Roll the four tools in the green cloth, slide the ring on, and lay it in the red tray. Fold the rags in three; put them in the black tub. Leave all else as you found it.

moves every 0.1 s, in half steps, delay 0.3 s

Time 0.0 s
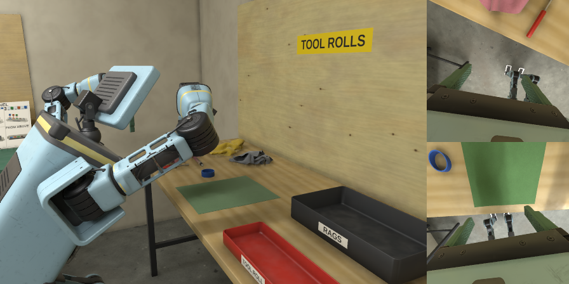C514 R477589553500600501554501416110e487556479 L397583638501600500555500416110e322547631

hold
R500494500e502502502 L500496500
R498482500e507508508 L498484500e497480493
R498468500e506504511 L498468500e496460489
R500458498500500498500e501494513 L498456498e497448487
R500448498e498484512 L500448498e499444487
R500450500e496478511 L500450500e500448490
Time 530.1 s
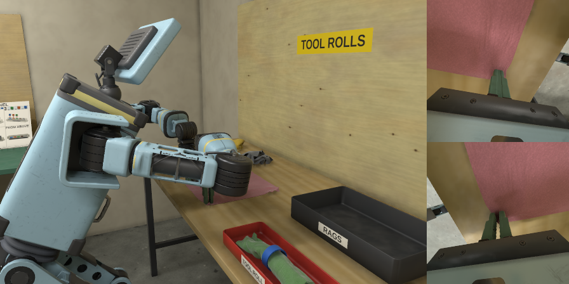C514 R491631532500600500592500540009e509578457 L470630588500600500408500461000e421565647

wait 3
R502502500 L502502500
R502500500500500500508 L502500502
R502498500 L500496502
R502494500500500500512 L500494502500500500512
R502494500 L500494502
R502494500500502500507 L502496502500500500524
R502496498 L502498502
R502496498500500500507 L502498502500500500512
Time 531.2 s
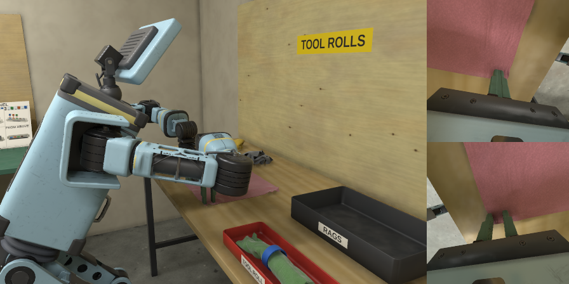C514 R492630532500600500592500540023e509577457 L470629589500600500408500461012e421564647

R502496498 L502498502
R502498498
L502500500
hold
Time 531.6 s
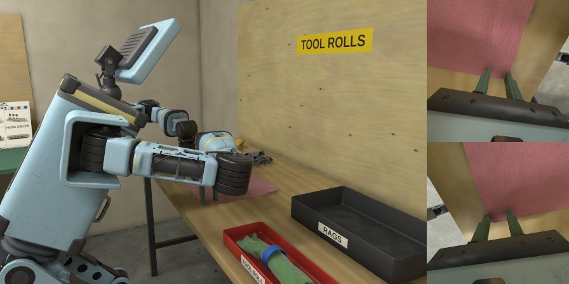C514 R492629532500600500592500539037e509577457 L470629589500600500408500461036e421564647

hold
hold
R500504500 L498504500
R500506498 L496506497
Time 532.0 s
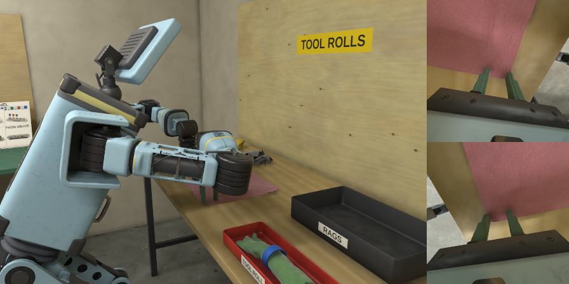C514 R492629532500600500592500539037e509577456 L470629589500600500408500461036e421564647

R500508498 L496506497
R500508498 L496506497
hold
hold
hold
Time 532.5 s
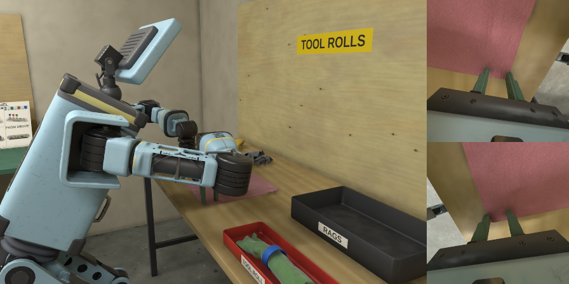C514 R492631532500600500592500539037e509578456 L470630589500600500408500461036e421565647

R500502500 L500502500
R500504500 L500506500
R500506500 L500508500
R500508500 L500510500
R500510500 L500508500500500502500
hold
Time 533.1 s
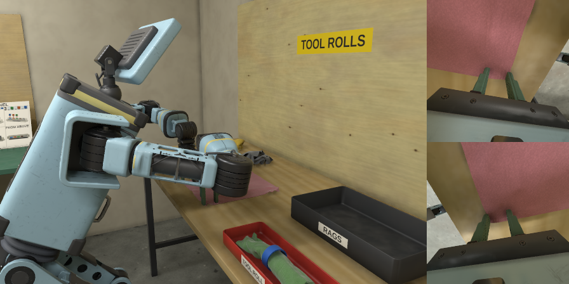C514 R492631532500600500592500539037e509578456 L469630589500600500408500461036e421565647

R500508498500500500494 L500508500500500502495
hold
hold
hold
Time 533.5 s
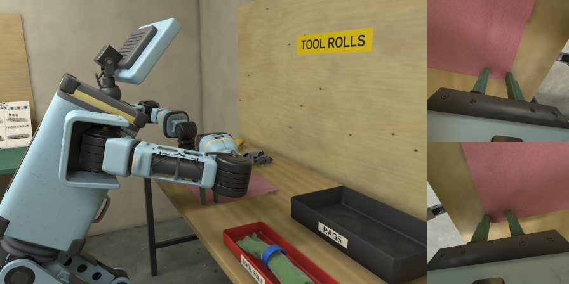C514 R492631532500600500592500539037e509578456 L469630589500600500408500461034e421565647

R500506500498500500497 L498506500500500502496
hold
R502508500500500500500 L500508500
hold
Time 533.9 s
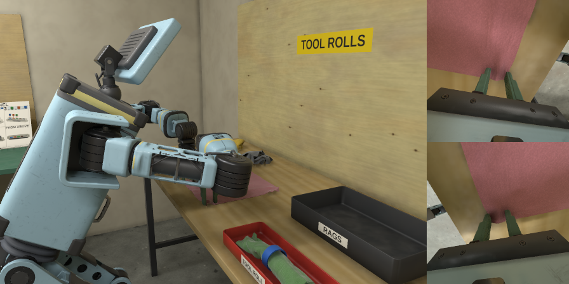C514 R492631531500600500592500539028e509578456 L469630589500600500408500461028e421565647

R502508500500500500496 L498508500500500500497
hold
hold
R500506500
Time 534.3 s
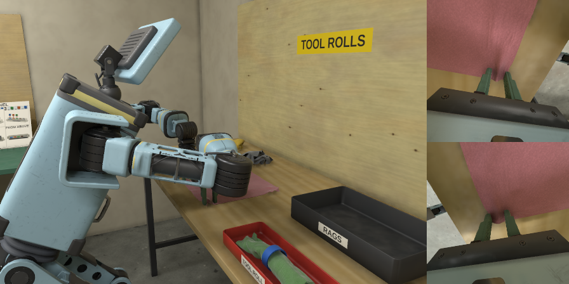C514 R492631531500600500592500539025e509578456 L469630589500600500408500461025e421565647

R500506500500500500496 L500508500500500502496
R500508500
hold
hold
R500508500500500500496 L498506500500500502496
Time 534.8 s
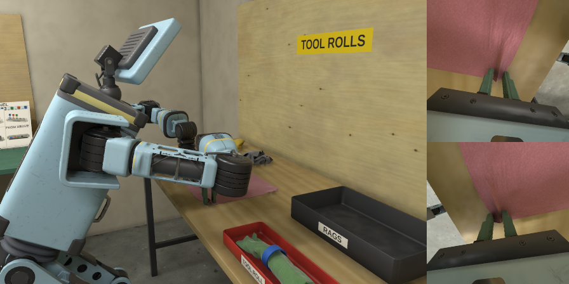C514 R492631531500600500592500539021e509578456 L469630589500600500408500460021e421565647

hold
L500508500
hold
R502506500500500502497 L500508500498500500496
R502508500500500502497
hold
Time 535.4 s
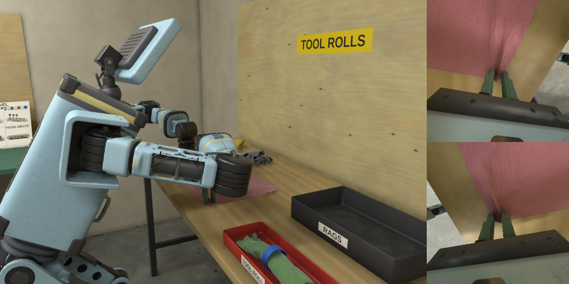C514 R492631531500600500592500539017e509578456 L469630589500600500408500460017e421565647

hold
R500508500500500500496 L498508500500500502497
hold
hold
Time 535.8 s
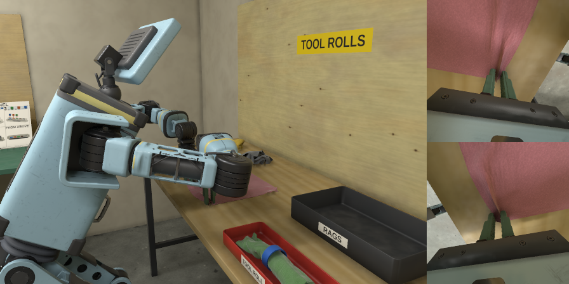C514 R492631532500600500592500539014e509578456 L469630589501600500408500460013e421565647

hold
R500506500500500500497 L500506502500500502497
hold
R500508498500500500503 L500508500500500500503
hold
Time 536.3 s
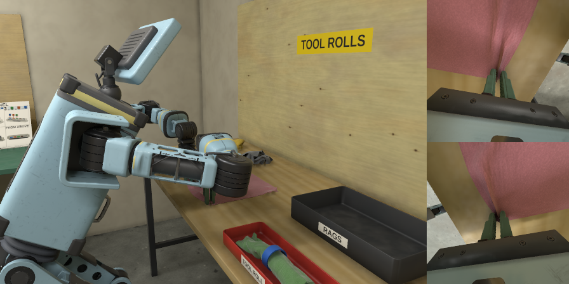C514 R492631532500600500592500539006e509578456 L469630589500600500408500460006e421565647

R500508500500500502495 L498508502500500502495
hold
hold
L500506500
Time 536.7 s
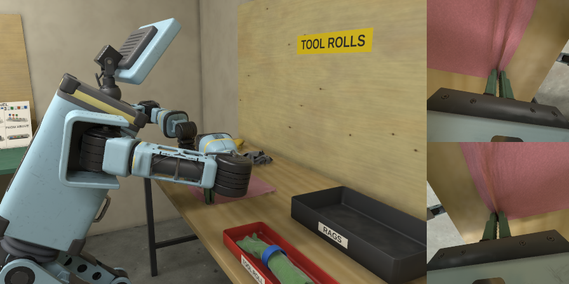C514 R492631532500600500592499539007e509578456 L469630589500600500408500460007e421565647

hold
L500508500
L500508502500500500500
hold
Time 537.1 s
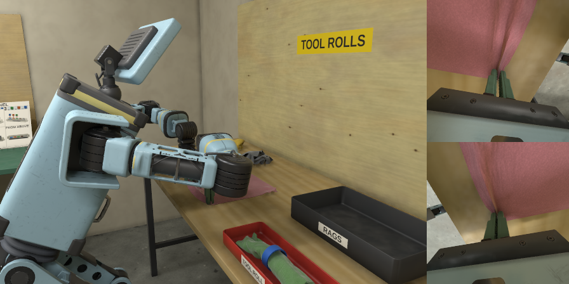C514 R492631532500600500592500539003e509578456 L469630589500600500408500460003e421565647

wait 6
R500496498498500500500 L500494502
R500484498 L502482502
R504474501500500502500 L505474503499500504500
R505472503497500505500 L505472503499500506500
R509472504496500509500 L509472504498500508500
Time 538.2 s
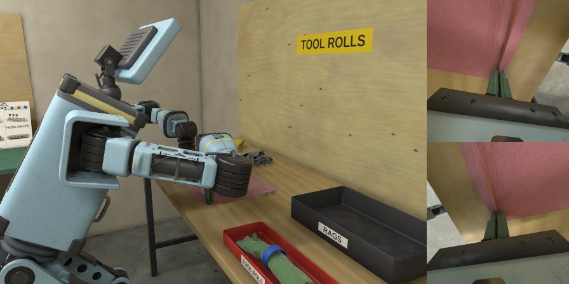C514 R493630531500600499592500539003e509577456 L469629589500600500408500460003e420564647

R513474507496500509500 L513474505496500509500
R517476508496500511500 L517476508496500511500
R521478508494500511500 L522478511495500513500
R528480512493500513500 L526482512493500513500
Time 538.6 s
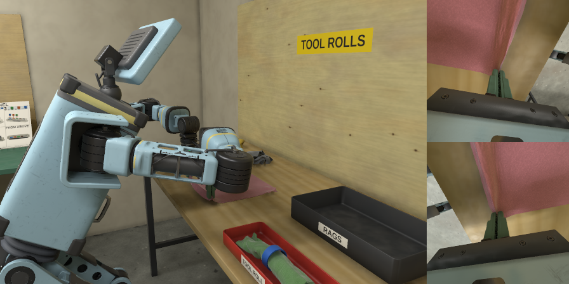C514 R494624532495600498592505539003e510574457 L471623590495600498408495460003e422562646

R532484513493500513500 L530486512493500513500
R532492515495500513500 L534492515495500513500
R534496515496500511500 L536496516495500513500
R536500516496500511500 L536500516496500511500
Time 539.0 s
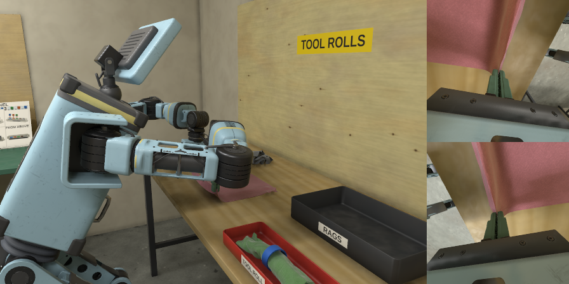C514 R499620534486599493591516539003e510573462 L476619592486599494409484461003e426561644

R538500516494500511500 L536500516496500511500
R538504516494500511500 L536504516496500511500e532500474
R536510516496500511500 L536510516496500511500
R534518513496500511500 L534516515496500511500
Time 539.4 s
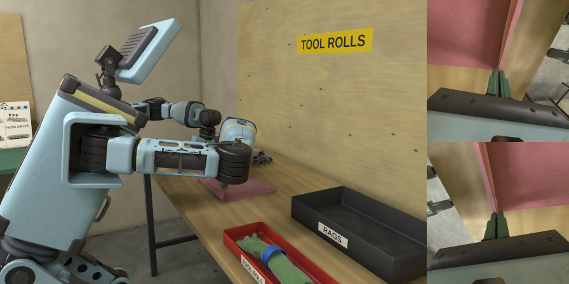C514 R507619537477597490589525538003e510572468 L484618595476597490411474462003e432562639

R532520513496500509500 L532522513496500509500
R526524512496500507500e494500538 L526524512496500507500
R522524511497500505500 L522524511496500507500
R519522508497500505500 L519524508499500506500
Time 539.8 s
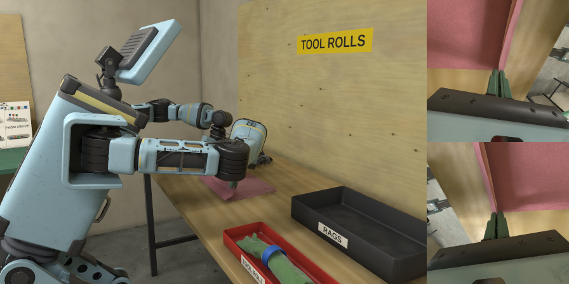C514 R514621541468594486586535537003e508574475 L491620598468594486414465463003e438564633

R515524507497500505500 L515524507499500506500
R511522504497500505500 L511520504499500504500
R508518502 L505516503499500504500
L504508501
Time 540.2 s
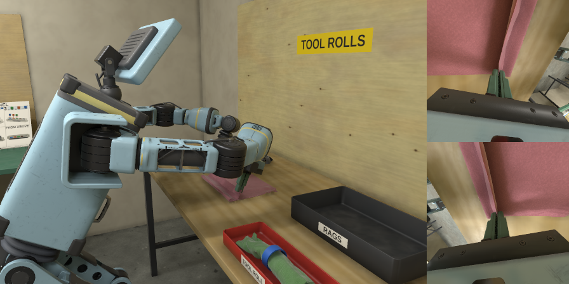C514 R519626543463592484584540536003e507574482 L496625600463592485416460464003e443567627

R500502500500500500500 L502502500
R500500500
hold
R500500500500500500510 L500500500498500500510
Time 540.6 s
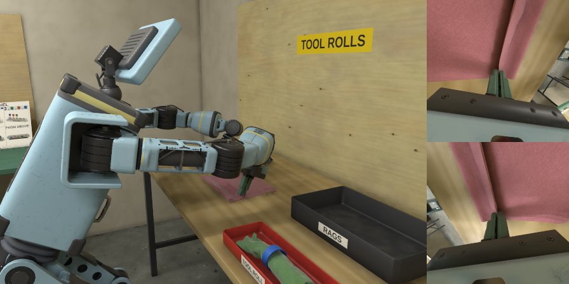C514 R520629543462591483584542536003e506575484 L497628601461591484417458464003e444569625

R500500500500500498506 L500500500500500498506
R500500500503500495504 L500500500503500495500
R502500500504500491500 L500500500504500491504
R502500500507500487505 L502500502505500487511
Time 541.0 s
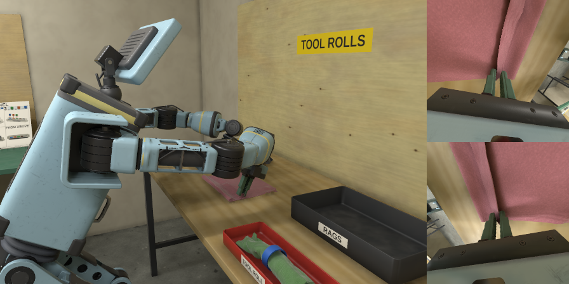C514 R520629543463591483584541536008e506575484 L497628601462591484416459464007e444569626

R504500503508500481500 L504500503508500481500
R507500504511500478506 L508500502509500477506
R507500504511500476500 L508502502510500473500e480484527
R509500504511500476503 L509502504512500474503
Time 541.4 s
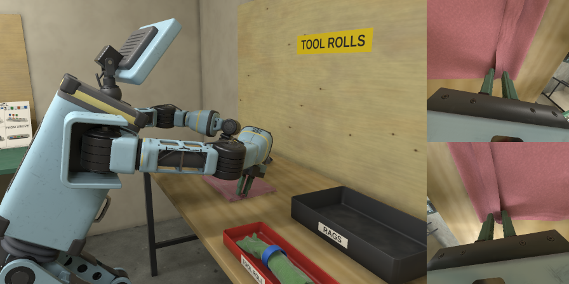C514 R521629543472595487587531537018e507575479 L498628601471595488413469463018e441568630

R513502507511500478500 L513502507511500478500
R518502510508500479503e503490486 L519502508508500481503
R522502511508500483500 L522504511505500485500
R522500511506500489500 L524502511505500487500
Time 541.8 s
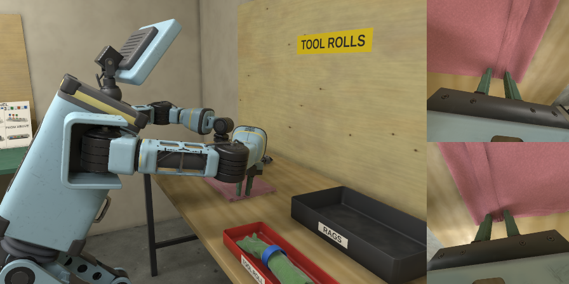C514 R523629545489599495591512539027e509575473 L500628602489599496409488461027e436565635

R521502508504500493500 L521502508504500493500
R519500508501500496503 L519500508503500496503
R517498506500500498500 L517498508
R513496505500500498500 L511496504500500498500
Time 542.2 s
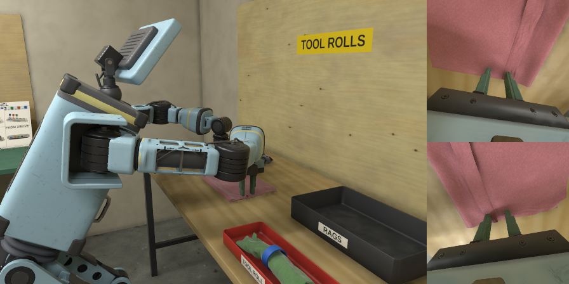C514 R528630547499600499592501539030e509574472 L505629604498600500408498461030e436565635

R507482504 L508482502
R504468503500500500503 L504468501500500498503
R502462500 L502462502
R502466500 L502466502
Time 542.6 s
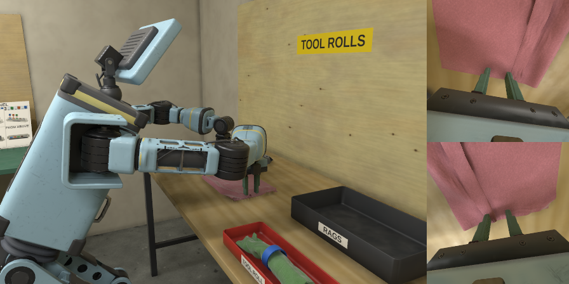C514 R531628548500600499592500539033e509573474 L508627605499600500408500461033e437564634

R502478500 L502478500
hold
hold
hold
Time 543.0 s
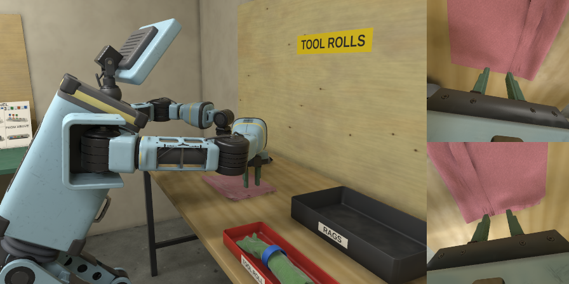C514 R531621548500600499592500539036e509569474 L508620605500600500408500461036e437561634

R491502496500500498491 L489502496500500500491
R481504492500500498481 L478504489500500498481
R472506488503500496500 L464506484501500496500e479494520
R466506489503500496490 L457508479501500496490
R468510487e503500478 L457508481
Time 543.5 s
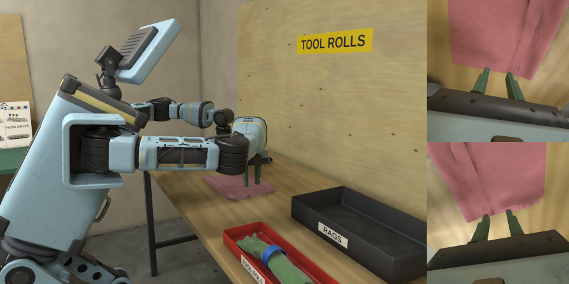C514 R530621547501600500592500539027e509570472 L506620605500600500408500461026e435561636

R473512490500500498500 L465512482500500498500
R483514494 L476516487
R488516498 L485518493
R494518499500500500500 L493518496500500500500
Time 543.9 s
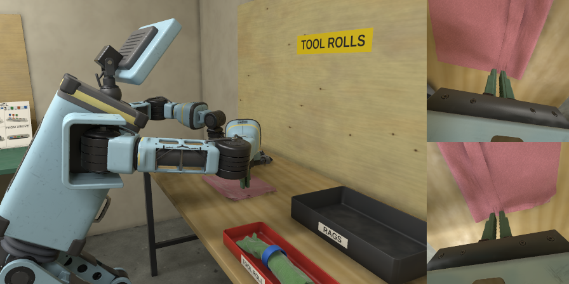C514 R523623545503600501592497539009e510570468 L498622601503600501408503460008e431561640

R496520499500500498503 L496518497500500500503
R498520500500500500503 L498518498500500500503
R500518500500500500497 L498518498500500500496
R500514500 L500514500
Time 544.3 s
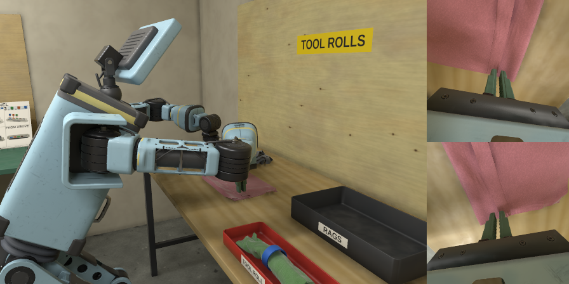C514 R521627544504600501592496539009e510573467 L495626599503600501408504461008e430563641

R500512500 L500510500
L500506500
hold
R500502500500500500497
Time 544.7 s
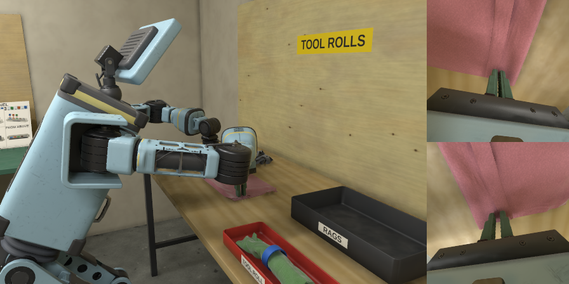C514 R521630544504600501592496539012e509574467 L495629599503600502408504460004e430564641

hold
R500502500500500500507
hold
hold
